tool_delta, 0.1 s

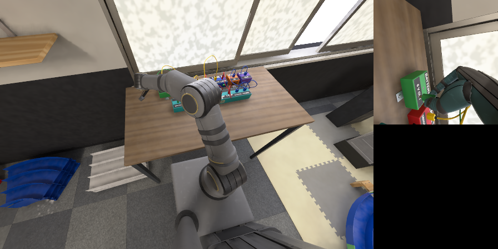R -158 510 568, 47 84 27, -48 -2 88, 1, tips 14 30 105, 13 50 106, 6 38 53. Base. Camera 625, 0 85 53, 100 0 0

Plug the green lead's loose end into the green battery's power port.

R491546522499501500499t502516494i503483493m500500501 B500500500
